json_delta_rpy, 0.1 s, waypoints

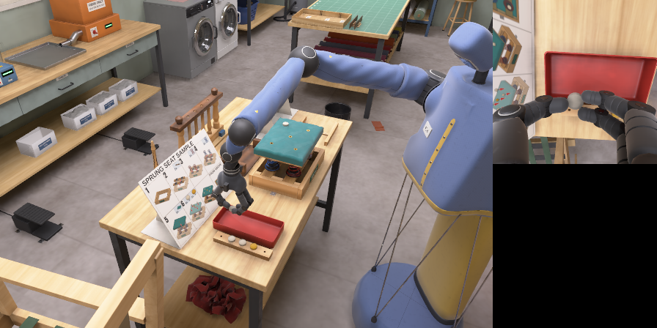R 921 74 967, 1 0 -100, -86 51 -1, 16, tips 0 -21 158, 15 19 160, -15 16 160. Base. Camera 960 1204 1992, -7 -81 -58, -100 8 0

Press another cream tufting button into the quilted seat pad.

{"arm": {"position": {"x": -21.7, "y": -24.8, "z": 17.3}, "rotation": {"roll": 0.1, "pitch": 0.8, "yaw": 0.0}, "grip": 0.01, "thumb": {"thumb_x": 0.0, "thumb_y": 6.4, "thumb_z": -3.0}, "index": {"index_x": 0.0, "index_y": -6.7, "index_z": -2.4}, "middle": {"middle_x": 0.0, "middle_y": -5.6, "middle_z": -2.9}}, "base": {"forward": -0.2, "left": 0.2, "turn_left": 0.1}}
